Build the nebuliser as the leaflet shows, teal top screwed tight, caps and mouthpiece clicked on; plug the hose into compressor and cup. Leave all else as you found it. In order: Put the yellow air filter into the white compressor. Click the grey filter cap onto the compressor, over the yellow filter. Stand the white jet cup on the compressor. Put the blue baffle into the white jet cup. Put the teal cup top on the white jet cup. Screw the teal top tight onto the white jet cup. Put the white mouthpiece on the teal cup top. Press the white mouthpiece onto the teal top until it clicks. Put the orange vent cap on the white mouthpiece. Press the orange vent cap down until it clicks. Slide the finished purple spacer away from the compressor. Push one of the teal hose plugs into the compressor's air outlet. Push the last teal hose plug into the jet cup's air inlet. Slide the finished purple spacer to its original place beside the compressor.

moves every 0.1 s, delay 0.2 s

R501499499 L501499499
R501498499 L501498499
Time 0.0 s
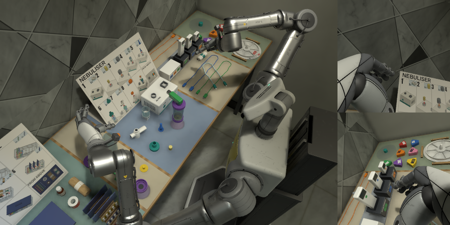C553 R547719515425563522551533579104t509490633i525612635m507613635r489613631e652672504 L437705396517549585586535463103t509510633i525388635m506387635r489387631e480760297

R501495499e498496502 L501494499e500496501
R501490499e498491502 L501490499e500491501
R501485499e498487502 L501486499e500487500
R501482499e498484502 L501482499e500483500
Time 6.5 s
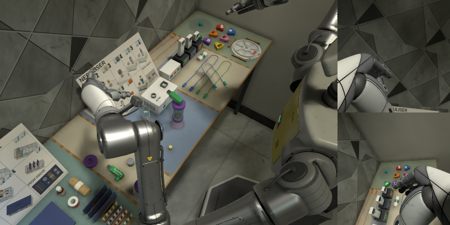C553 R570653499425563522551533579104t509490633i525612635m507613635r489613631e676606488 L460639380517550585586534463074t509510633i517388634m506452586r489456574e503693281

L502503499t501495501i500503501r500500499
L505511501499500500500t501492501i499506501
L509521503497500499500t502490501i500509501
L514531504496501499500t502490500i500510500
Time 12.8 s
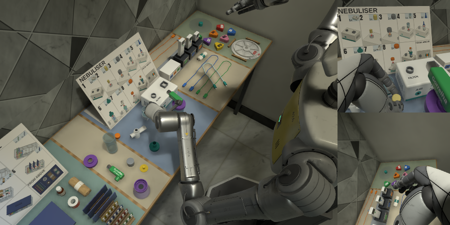C553 R570653499425563522551533579104t509490633i525612635m507613635r489613631e675606488 L495737433532582547583499445004t516465634i517437636m507452568r489454560e529731319

L483500547501501501500t502483494e468463530
L483501544501501501500t502483494e475464533
L485503539t502483494e488474535
L491509524501500500500t502483494e499489525
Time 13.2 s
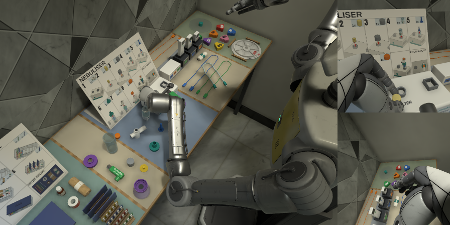C553 R570653499425563522551533579104t509490633i525612635m507613635r489613631e675606488 L488737454533583546582500443004t516465634i517436636m507452568r489453560e517716332

L497513509t502483494e504500512
L500509500t502483495e504503504
L500503497t502483495e502502502
L500500497500500501500t502483495
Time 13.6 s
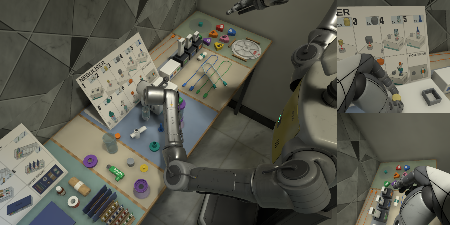C553 R570653499425563522551533579104t509490633i525612635m507613635r489613631e675606488 L485741461533582546582500442004t516465634i517436636m507452568r489453560e517714339

Lt502483494
Lt502483494
L500500499t502483494
L501501498500500501500t502483495
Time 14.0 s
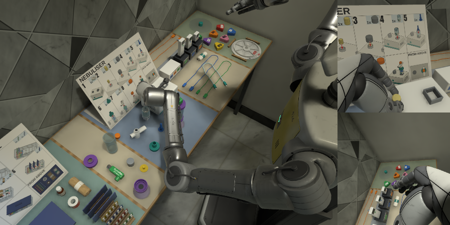C553 R570653499425563522551533579104t509490633i525612635m507613635r489613631e675606488 L485742461533583546582500442004t516465634i517437636m507452568r489453560e517714339

L501503498t501483495
L501504498t501483495
L500504498t502483494
L500504499t502482494
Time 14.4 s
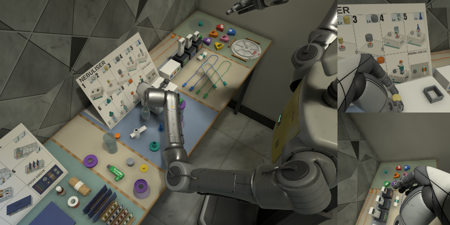C553 R570653499425563522551533579104t509490633i525612635m507613635r489613631e675606488 L485744461532583546582501442004t516465634i517437636m507452568r489453560e518715338

L501505499t502482494
L501504498t501483495
L501502498t501483495
L500501499t501483495
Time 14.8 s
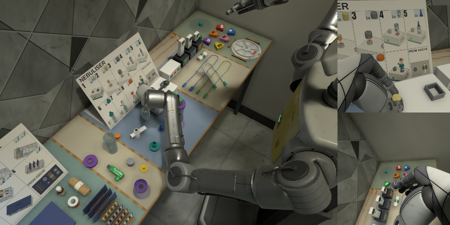C553 R570653499425563522551533579104t509490633i525612635m507613635r489613631e675606488 L485746461532583546582501442004t516465634i517437636m507452568r489453560e518715338

Lt502482494
Lt502483495
Lt502483495
Lt502483495
Lt501487496i502513496
L501499499t501495499i501504499
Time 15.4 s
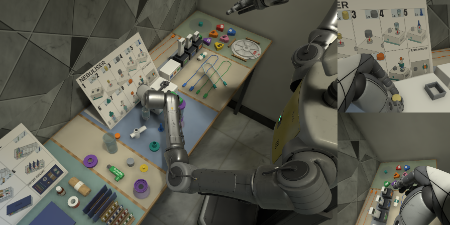C553 R570653499425563522551533579104t509490633i525612635m507613635r489613631e675606488 L485746461532583546582501442005t516465634i517437636m507452568r489453560e518715339

Lt500501500i500499500
hold
Lt500501500
Lt500501500i500499500
Lt499503500i499497500
L501498498t499507499i499492499m500501503r500501503
L501496498t498511499i499490499m500501505r500501506
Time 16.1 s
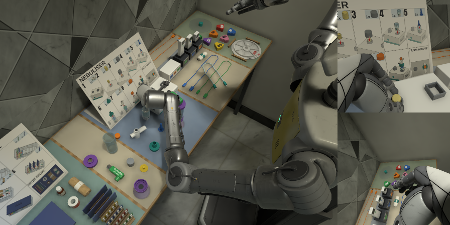C553 R570653499425563522551533579104t509490633i525612635m507613635r489613631e675606488 L485746461532583546582501442008t516467634i517434636m507452567r489453560e518715339

L500489499t499510500i500489500m500503506r500501506
L500483497500499500500t498509500i500489500m500500507r500501506
L498483488500496500500t498509500i500490500m500500507r500502504
L495488477500492501500t499507500i500492500r500502504
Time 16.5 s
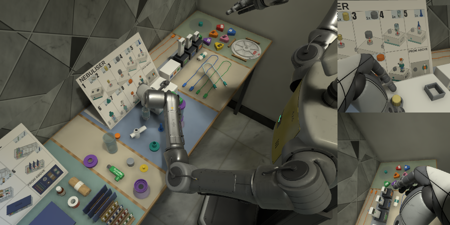C553 R570653499425563522551533579104t509490633i525612635m507613635r489613631e675606488 L485742461532583546582501443026t514480634i516421635m507454574r489455567e518715338

L493499464500487500500m500500503e503514473
L491508455501483500500t500501500e508519467
L490513452501482500500e515523467
L490513452501482500500e519524470
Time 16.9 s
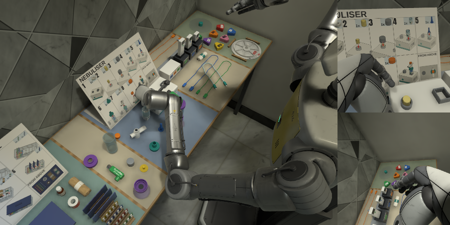C553 R570653499425563522551533579104t509490633i525612635m507613635r489613631e675606488 L482741449524583550590501456036t513486634i516413635m507453580r489457571e519721327

L490514452500481499500e520523473
L490514452500481499500e521520475
L489513451500481500500e522518476
L489514451500481500500e523517478
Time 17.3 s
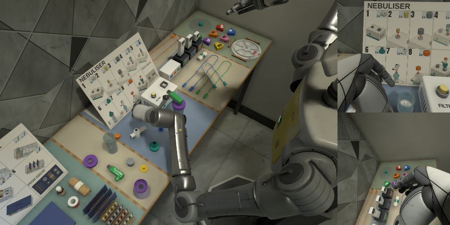C553 R570653499425563522551533579104t509490633i525612635m507613635r489613631e675606488 L476746429509582556599501483036t513486634i516413635m507453580r489457571e528731314

L489514452501481500500e522515480
L490513452501481500500e522513481
L490514452500481500500e521512483
L489514452500481500500e520511486
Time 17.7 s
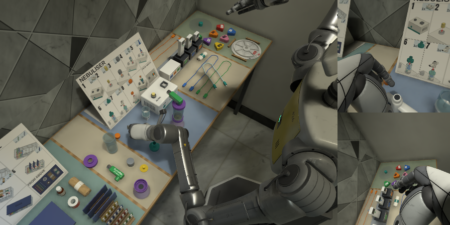C553 R570653499425563522551533579104t509490633i525612635m507613635r489613631e675606488 L470753405491581557599501515036t513486634i516413635m507453580r489457571e538737304

L489514453500481500500e519509487
L490513455500482500500e517507489
L492510465500486500500
L495507476500490500500
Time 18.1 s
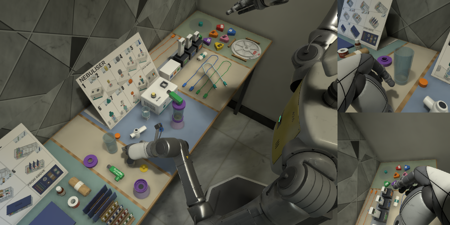C553 R570653499425563522551533579104t509490633i525612635m507613635r489613631e675606488 L465758388477581554592500538036t513486634i516413635m507453580r489457571e546741297

L498503488
L500501496
hold
hold
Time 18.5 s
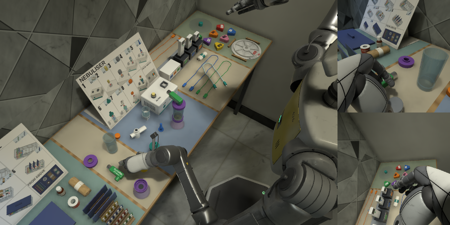C553 R570653499425563522551533579104t509490633i525612635m507613635r489613631e675606488 L463760379471581551587500549036t513486634i516413635m507453580r489457571e549743296

L500508499t500499500i500502500
L500517499500499500500t501496500i500505500
L500517499i500505500
L501511499i500505500
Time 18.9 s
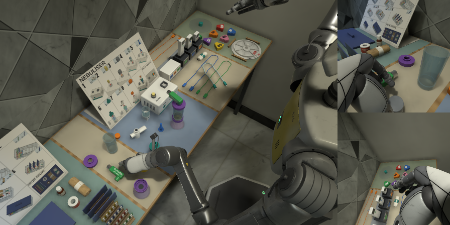C553 R570653499425563522551533579104t509490633i525612635m507613635r489613631e675606488 L463764379471581550587500550034t513485634i516415635m507453580r489457571e550743296

L501507499t500498500i500505500
L501504499t500498500i500505500e498499498
Lt500497500i500505500
Lt501496500i500505500
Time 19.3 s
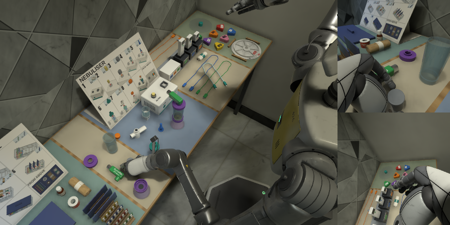C553 R570653499425563522551533579104t509490633i525612635m507613635r489613631e675606488 L463768379471581550587500550028t513481634i516421635m507453580r489457571e551744296

L500499499t501496500i500505500
Lt501496500i500505500
Lt501496500i500505500
Lt501496500i500505500
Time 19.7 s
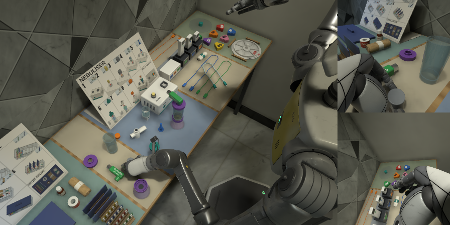C553 R570653499425563522551533579104t509490633i525612635m507613635r489613631e675606488 L463768379471581550587500550020t514477634i516427636m507453580r489457571e551743296

L500498499t500499500i500502499
L501491499t501485497i502516495m500500499r500500498
L501483501501501500500t503469491i505530488m500500497r500500497
L502476507501504500500t504459484i507538482m500500496r500500497
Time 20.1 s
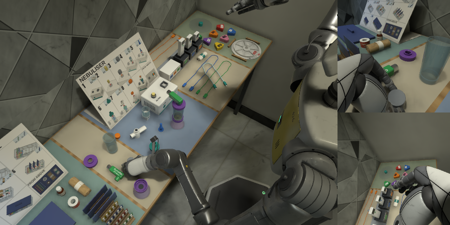C553 R570653499425563522551533579104t509490633i525612635m507613635r489613631e675606488 L463766379471581551587500550017t514475634i517431635m507453579r489457570e551743296

L504471514500508500500t504460484r500500497
L506466523500513500500t505458483i507538481m500500497r500500497e479490504
L508463530500516500500t504459483m500500497r500500497e473487505
L508463534500518500500t504460483m500500497r500499497e472485509
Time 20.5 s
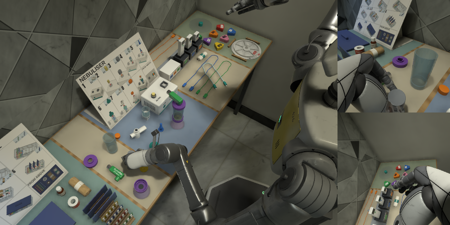C553 R570653499425563522551533579104t509490633i525612635m507613635r489613631e675606488 L465753388479581554593500536015t515473634i517431635m507453575r489457566e545741297

L509465536500519500500t504460483m500500497r500499497e472485512
L510470537500518500500t504460483m500500497r500499497e473484514
L510476539500518500500t504460484m500500497r500499497
L511482544500518500500t504460484m500500497
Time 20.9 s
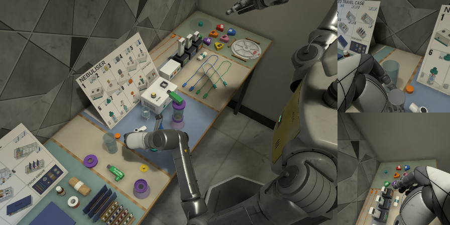C553 R570653499425563522551533579104t509490633i525612635m507613635r489613631e675606488 L469739404494581558599501510014t515473634i517431635m507453571r489456562e533735302

L512488547501518499500t504460483m500499498r500499499
L512494549501518500500t504460483r500498499e482485525
L512498549500518500500t504460483m500498499
L512499549500518500500t504460483
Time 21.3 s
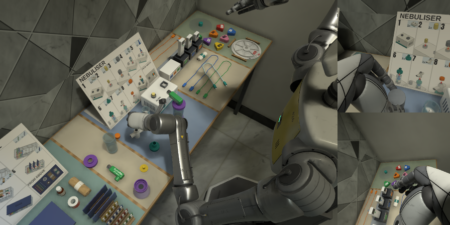C553 R570653499425563522551533579104t509490633i525612635m507613635r489613631e675606488 L474735423508582557599500486015t515473634i517431635m507452569r489454561e525728313

L513499548501518500500t504460483
L513499549501517500500t504460483
L513499550501517500500t504460483e482472532
L511500545501516500500t504460483e479467528
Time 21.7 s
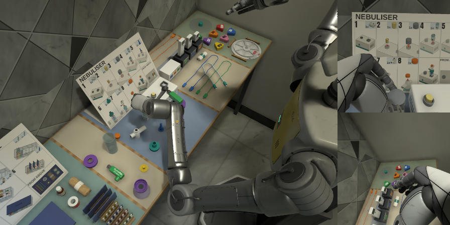C553 R570653499425563522551533579104t509490633i525612635m507613635r489613631e675606488 L481735448525582552590500457016t515473634i517431635m507451568r489453560e519721326

L508502536501513500500t504460483e486473526
L506508522501508500500t504460483
L503512508t504460483
L501509501t504460483
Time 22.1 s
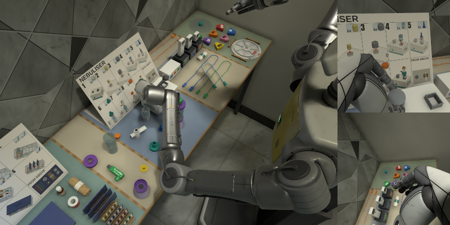C553 R570653500425563522551533579104t509490633i525612635m507613635r489613631e675606488 L485738461533582547582500443016t515473634i517431635m507451568r489453560e513710337

Lt504460483
Lt504460483
Lt504460483
L501500499t504460483
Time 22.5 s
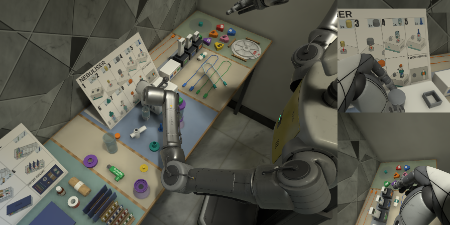C553 R570653499425563522551533579104t509490633i525612635m507613635r489613631e675606488 L485739461533581548582500443016t515473634i517431635m507451568r489453560e514711337

L501500498t504460483
L502501498501500500500t504460483
L502502498t504460483
L501504498t504460483
L500506498t504460483
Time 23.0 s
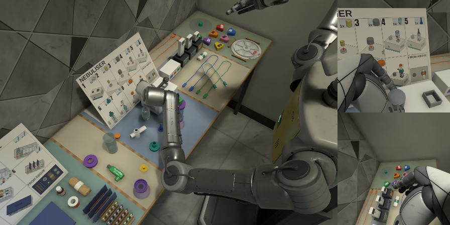C553 R570653499425563522551533579104t509490633i525612635m507613635r489613631e675606488 L485741461533581548582501443016t515473634i517431635m507451568r489453560e515712337

L500507499t504460483
L501507499t504460483
L501507499t504460483
L501507498t504460483
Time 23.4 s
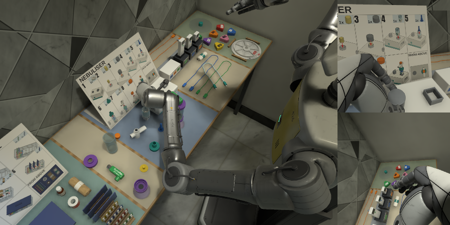C553 R570653499425563522551533579104t509490633i525612635m507613635r489613631e675606488 L485744461533581548582501443016t515473634i517431635m507451568r489453560e516713337

L501506498t504460483
L501505499t504460483
L501505499t504460483
L501507499t504460484
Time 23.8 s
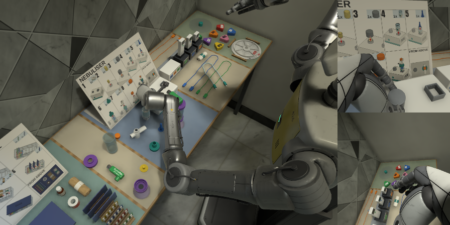C553 R570653499425563522551533579104t509490633i525612635m507613635r489613631e675606488 L485746461533581549582501443016t515473634i517431635m507451568r489453560e517714337

L500509499t504461484
L500511499t504461484
L500512499t504460484
Lt504460484
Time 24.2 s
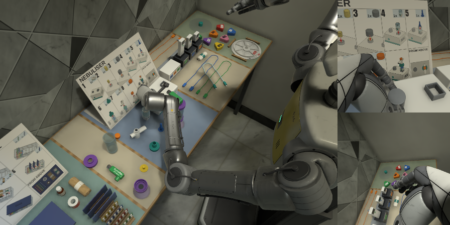C553 R570652499425563522551533579104t509490633i525612635m507613635r489613631e675606489 L485747461533581549582501443015t515473634i517430635m507451568r489453560e517715337

L501511499t504461484
L501506499t505461484
L501502499t505461484
L501501499t504461484i507540480
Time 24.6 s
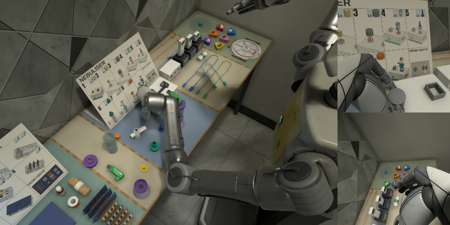C553 R570653499425563522551533579104t509490633i525612635m507613635r489613631e675606489 L485747461533581549582501443015t515472634i517430635m507451568r489453560e517715337

Lt505460484
Lt504460483
Lt504460483
Lt503469489i505531487
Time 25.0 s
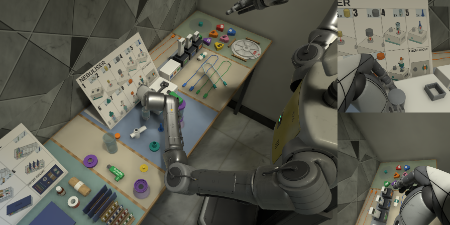C553 R570653499425563522551533579104t509490633i525612635m507613635r489613631e675606488 L485747461533581549582501443015t515473634i517430635m507451568r489453560e517715337

L501501499t501489498i502511497
Lt500501500i500499500
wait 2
L501500499t500500499i500500499
Lt500502500i500498500
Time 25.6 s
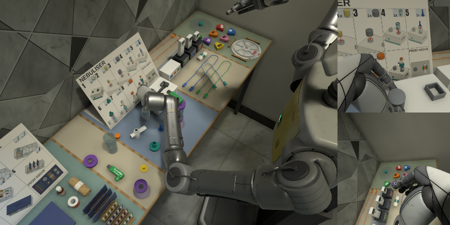C553 R570653499425563522551533579104t509490633i525612635m507613635r489613631e675606488 L485747461533581548582501443019t514475634i517428636m507451568r489453560e517715337

Lt499505500i500493500m500501504r500501503
Lt499508500i500489500m500502507r500503506
L500498499t499508500i500489500m500502508r500503507
L500496499t499508500i500490500m499500506r500502507
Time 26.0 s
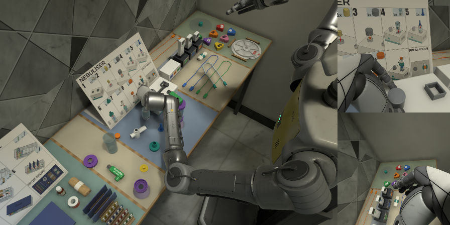C553 R570653499425563522551533579104t509490633i525612635m507613635r489613631e675606488 L485747461533581548582501443029t513481633i517419635m507453573r489455564e517715337

L501489499t499507500i500492500m499500505
L500484496i499494500r500500503
L495487485501497500500m500500502
L489493474502494499500r500500501e497505478
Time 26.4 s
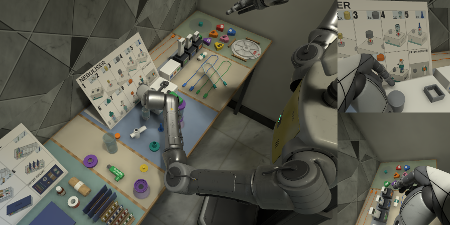C553 R570653499425563522551533579104t509490633i525612635m507613635r489613631e675606488 L485743460532581549582501443041t512489633i516409635m506453579r489457570e516714337

L485506464502493498500
L484516460501492498500
L487516468501493498500
L492510480501496499500
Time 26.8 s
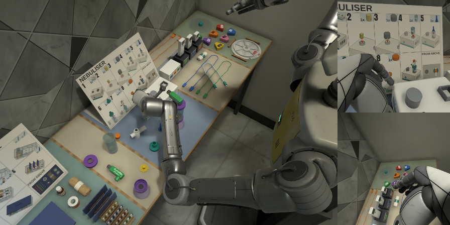C553 R570653499425563522551533579104t509490633i525612635m507613635r489613631e675606488 L479745447529579553588500452042t512490633i516409635m506453580r489457571e517719325

L497505490
hold
hold
hold
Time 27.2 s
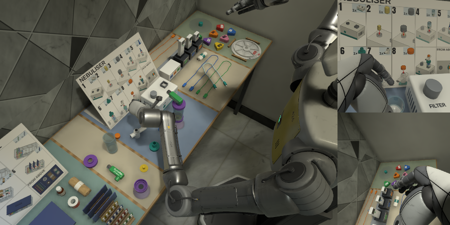C553 R570653499425563522551533579104t509490633i525612635m507613635r489613631e676606488 L476748442528579555589500455042t512490633i516409635m506453580r489457571e518721321

L500510498t500499500i500502500
L500520498501500500500t500496501i500505500
L501518499i500505500
L501512499i500505500
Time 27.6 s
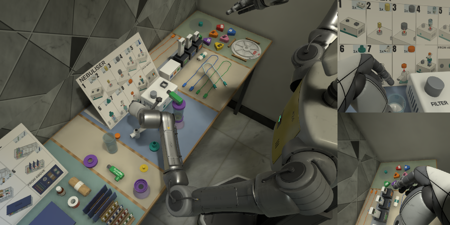C553 R570653499425563522551533579104t509490633i525612635m507613635r489613631e675606488 L476753442528578555589500455040t512488634i516411635m506453580r489457571e520722321

L501507499i500505500
L501504498i500505500
Lt500499500i500505500
Lt500498500i500505500
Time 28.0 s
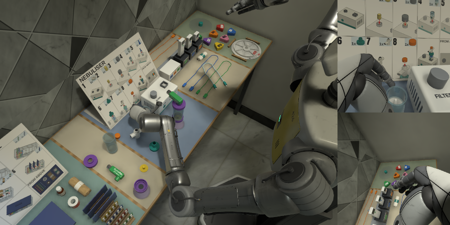C553 R570653499425563522551533579104t509490633i525612635m507613635r489613631e675606488 L476757442528578556589500455034t513486634i516417635m506453580r489457571e521724321

L500499499t500498500i500505500
Lt501496500i500505500
Lt501496500i500505500
Lt501495500i500505500
